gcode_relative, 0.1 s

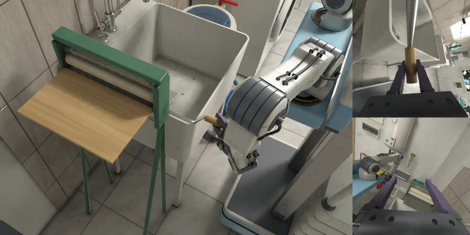R 597 -65 792, -16 98 -7, 93 17 32, 80. L 477 266 329, 55 -69 -47, 0 -56 83, 26. Camera 326 887 1185, 26 -53 -81, -87 -48 3

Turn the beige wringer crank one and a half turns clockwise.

T1 G91 G1 X0.0 Y-0.2 Z0.0
T2 G91 G1 X-0.2 Y21.6 Z-10.4 A3.9 B0.0 C-0.1 S22.9
